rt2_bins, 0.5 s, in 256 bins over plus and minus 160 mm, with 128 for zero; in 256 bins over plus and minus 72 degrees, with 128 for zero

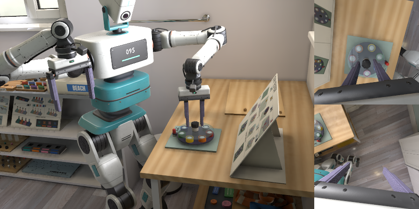R 262 -359 304, 0 0 -100, 0 -100 0, 128. L 416 104 82, 0 0 -100, -67 -74 0, 50. Base. Camera 1287 -889 748, -68 61 -40, 69 72 -7

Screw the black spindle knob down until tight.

0 128 128 128 128 128 128 0 128 128 142 128 128 128 155 128 128 128
